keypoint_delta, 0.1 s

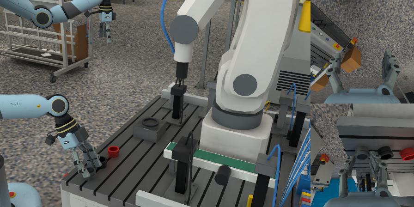R -173 631 855, 45 88 -14, 32 -1 95, 41. L -230 418 1658, 0 100 0, -37 0 93, 104. Camera 661, 2 42 91, 100 -5 0

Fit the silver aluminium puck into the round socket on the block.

R500500500505500515495500485 L500500500
